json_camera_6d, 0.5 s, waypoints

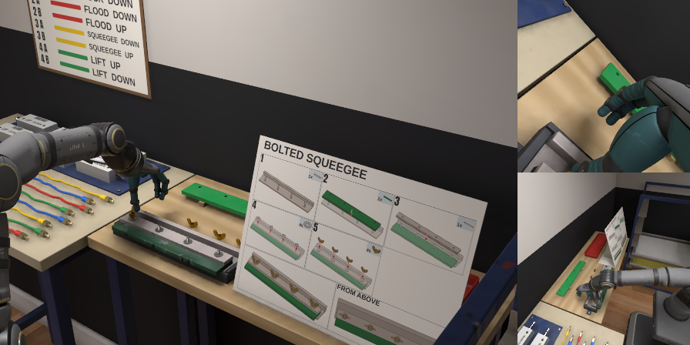R -242 61 1490, 2 89 45, 60 -37 71, 54, tips 11 5 104, 17 72 105, 3 72 105. Base. Camera 784, -2 -89 -45
{"arm": {"position": [-0.242, 0.061, 1.490], "rotation": [-0.800, -0.257, 0.541, 0.599, -0.370, 0.710], "gripper": 0.054, "thumb": [0.011, 0.005, 0.104], "index": [0.017, 0.072, 0.105], "middle": [0.003, 0.072, 0.105]}, "base": [0.000, 0.000, 0.000]}

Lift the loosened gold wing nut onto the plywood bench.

{"arm": {"position": [-0.269, 0.068, 1.475], "rotation": [-0.801, -0.258, 0.541, 0.599, -0.372, 0.709], "gripper": 0.054, "thumb": [0.012, 0.006, 0.104], "index": [0.017, 0.073, 0.105], "middle": [0.004, 0.073, 0.105]}, "base": [0.000, 0.000, 0.000]}
